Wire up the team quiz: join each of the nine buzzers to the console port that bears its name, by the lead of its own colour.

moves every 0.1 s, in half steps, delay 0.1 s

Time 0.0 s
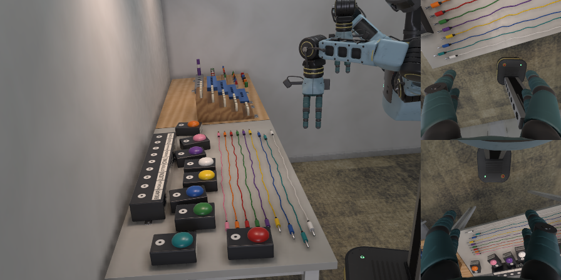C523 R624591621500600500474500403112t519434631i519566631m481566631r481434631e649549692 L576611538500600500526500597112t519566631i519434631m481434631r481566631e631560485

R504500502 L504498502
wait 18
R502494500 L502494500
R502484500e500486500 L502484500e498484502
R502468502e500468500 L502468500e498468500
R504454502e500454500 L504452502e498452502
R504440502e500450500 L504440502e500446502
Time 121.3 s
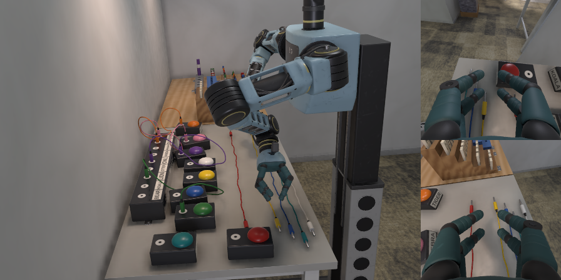C523 R534650662502563578600506493022t519480632i519519631m481519631r481481631e559571674 L540651488502563422400495493021t519519631i519481631m481481631r481519631e509574472

R567564569519488489500 L546562503481508491500
R556558558513492491500e506518496 L538560503486506495500
R539546541e502516496 L528548502
R526532524502498498500e502510498 L518532499
R513516511e504504500 L510518499
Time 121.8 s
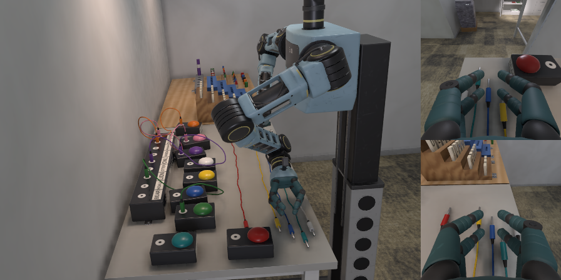C523 R546663676499553585600500501022t519480632i519519631m481519631r481481631e562574674 L549663489501552415400500499021t519519631i519481631m481481631r481519631e512590485

hold
hold
hold
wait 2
R502498496 L502500496
R500498494 L500500494
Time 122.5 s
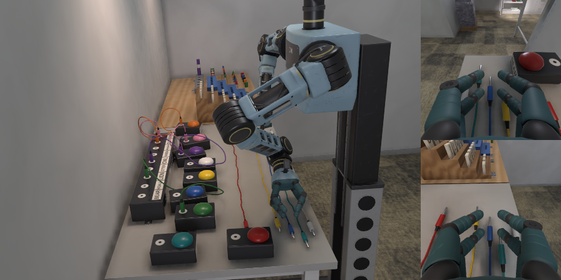C523 R547665677499553585600500501022t519480632i519519631m481519631r481481631e562575674 L549665489501553415400500499021t519519631i519481631m481481631r481519631e512592485

hold
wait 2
R502500498
hold
R502514498 L502516500
R500540500 L504542500
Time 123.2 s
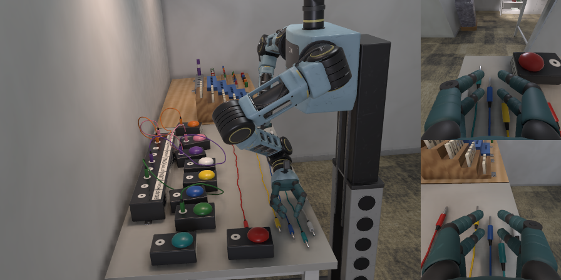C523 R547665676499553585600500501022t519480632i519519631m481519631r481481631e562575674 L549665488501553415400500499021t519519631i519481631m481481631r481519631e512591485

R498552502502498500500 L504554500
R498544500 L502546500
R500528498 L502530500
R502516498 L504518498
L502510498
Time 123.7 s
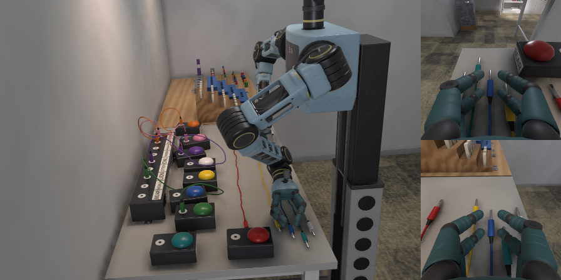C523 R547674677499552585600500502022t519480632i519519631m481519631r481481631e556582672 L549674489501552415400500499021t519519631i519481631m481481631r481519631e515597487

Rt500506500i500495500m500497501r500505500 Lt500495500i500506500m500505500r500497501
hold
Rt500506499i500495500m500498501r500505500 Lt500495500i500506500m500505500r500498501
Rt500506500i500495500m500497501r500505500 Lt500495500i500506500m500505500r500498501
Rt500506500i500495500r500505500 Lt500495500i500506500m500505500r500496501
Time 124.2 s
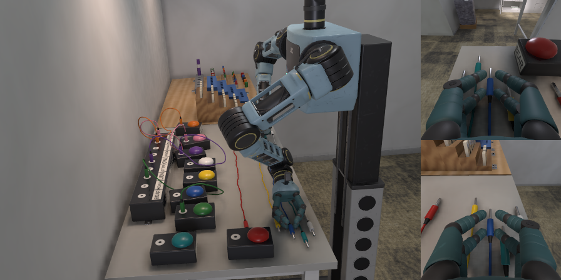C523 R547674677499553585600499502012t519486631i519514631m481513630r481485631e556582672 L550675489501553415400499499011t519514631i519487632m481484631r481513631e515597488

R500506500t500505500i500495500m500497501r500502500 Lt500495500i500506499m500501499r500501500
Rt500506500i500495500m500501501r500500499 Lt500495500i500506499m500500499
Ri500495500m500502500r500500499 Lt500495500
Rt500501499i500498499m500498499r500504499 Lt500499499i500503499m500505499r500495499
Rt500503498i500494497m500492498r500509498 Lt500499498i500504497m500507498r500493498
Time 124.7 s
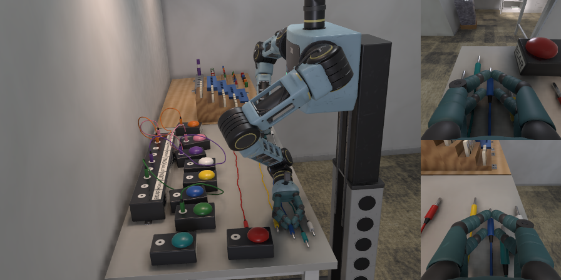C523 R547674677499553585600499502000t519494632i519508632m481513631r481486631e556582672 L550675489501553415400500499000t519507631i519493631m481485631r481513631e515597488

Rt500502498i500496497m500494499r500507498 Li500504497
Lt500497499i500504498m500507498r500494498
Li500504499
hold
R498502500 L500496500
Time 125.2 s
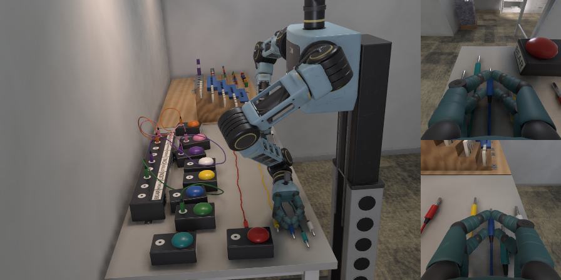C523 R547674677499553585600499502000t519494630i519507630m481513631r481488631e556582672 L550675489501553415400500499000t519507631i519494630m481485631r481511631e515597487

R496480498 L496474502t500498499
R490450495 L492446503
R483414489 L484414505
R475392480500500502500 L476394500500498500500
R464382473498504504500 L464384497504498500500e466402474
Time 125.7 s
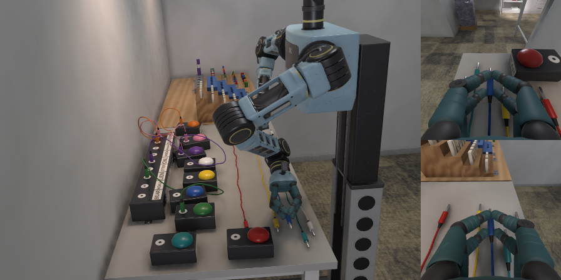C523 R544664676499553585600499502000t519494630i519507630m481513631r481488631e560577674 L547664490501553416400500499000t519507631i519494631m481486631r481511631e513592485

R454382469496508504500 L456386495508496503500e468382472
R440390464494516502500 L444392492512494507500e479374458
R431398459492524499500 L437400490515492509500e492364449
R421408452484524503500 L429410487521490510500e511368431
R416418446475520510500 L425420487525488512500
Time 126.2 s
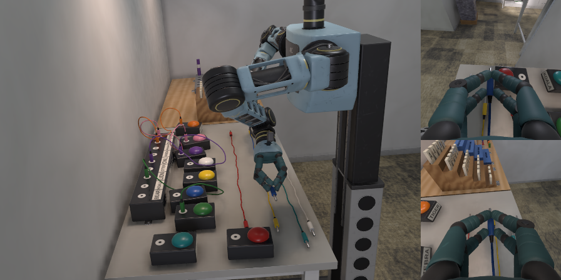C523 R532640668508558581600501490000t519494630i519507630m481513631r481488631e566568676 L535640489502562421400496494000t519507631i519494631m481486631r481511631e507566476

R414432442469512520500 L425434487527488512500
R416442440468506526500 L424444491527488514500
R412452438468506528500 L424454495529488514500
R408458435470510526500 L422460499531486514500
R405466429468514524500 L422466502531486516500
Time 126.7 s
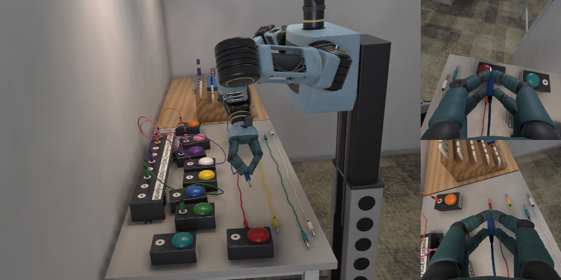C523 R511626654503577564597513480000t519494630i519507630m481513631r481488631e560566675 L518626488503578438402490482000t519507631i519494631m481486631r481511631e516547457

R403470427469518520500 L421470506531486516500
R403474423467518520500e426494473 L425474513533488516500
R405476421467518520500 L428476519533488516500
R407478419467518520500 L432480523533486516500t500498499
R407482419467518520500 L436484526533486516500
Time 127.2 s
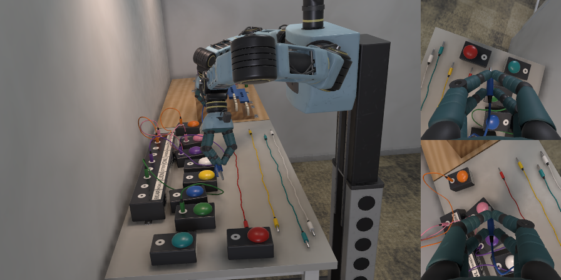C523 R488620637498591542590520462000t519494630i519507630m481513631r481489631e544565670 L499620491499592460406485468000t519507631i519494631m481486631r481511631e524544446

R407486419467518520500 L438488530535486516500i500503498
R408490417467518520500 L437490534535486516500
R410494415465520520500 L439494538537486517500
R412496414464520522500i500496499 L441500540537484517500
R416500414464520522500 L445504542537484517500
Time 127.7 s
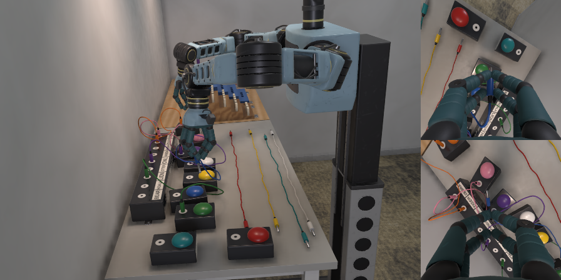C523 R466618618489598518580519443000t519494630i519507630m481508630r481493629e530567661 L484618499491598485413485454000t519507630i519494630m481486631r481511631e526546443

R420504414464520522500e457510457 L449508547537484517500
R426510417464520522500 L454514549537486517500
R432514417464520522500 L458520551537486517500
R440518420464520522500 L462528551537484517500
R447526422464520522500 L468536554537484517500e494528500
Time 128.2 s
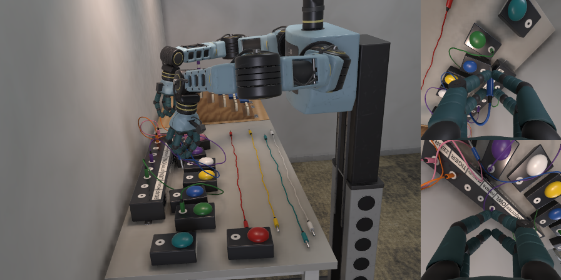C523 R448619597475597494567513427000t519494630i519507631m481508630r481493629e520569652 L472621511479597511421490440000t519507630i519494630m481486631r481511631e526552442

R455536425464520522500 L474550554537484517500e490534505
R465550427464520522500 L478564557537486517500e490542505
R475570434471518518500 L486584555533488514500e483552513
R482588443477514514500 L492600552527490512500
R491594459485508509500 L499606538
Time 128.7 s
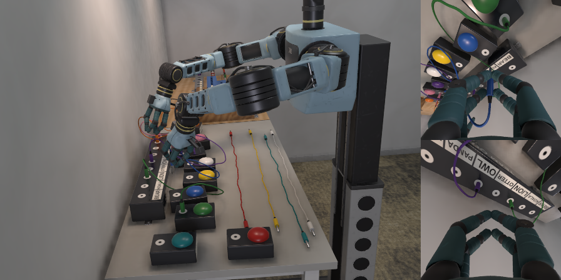C523 R438630580459588475554501416000t519494630i519507631m481508630r481493629e518577646 L465635523465588533429498429000t519507630i519494630m481486631r481511631e524560443

R498592476 L502600526508498505500
R503572490 L505576514
R506548498 L507550509
R506526500 L508526505
L506512502
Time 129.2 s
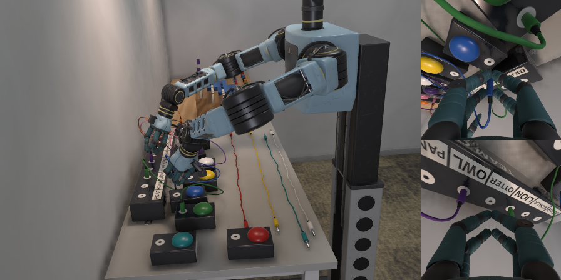C523 R437646575456585472552498414000t519494630i519507631m481508630r481493629e518586641 L464652528462585537431500428000t519507630i519494630m481486631r481511631e520571448

hold
L504502500
R502500500
hold
hold
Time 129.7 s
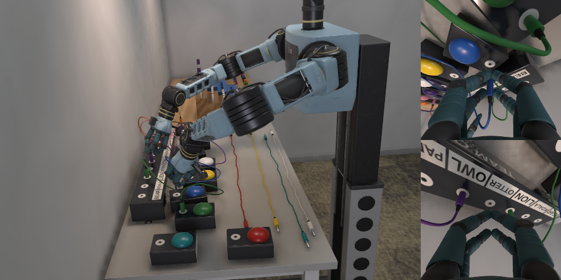C523 R437647575456585472552499414000t519494630i519507631m481508630r481493629e518587641 L465653528462585537430500428000t519507630i519494630m481486631r481511631e520572448

hold
hold
R504498502 L504498502
hold
hold
hold
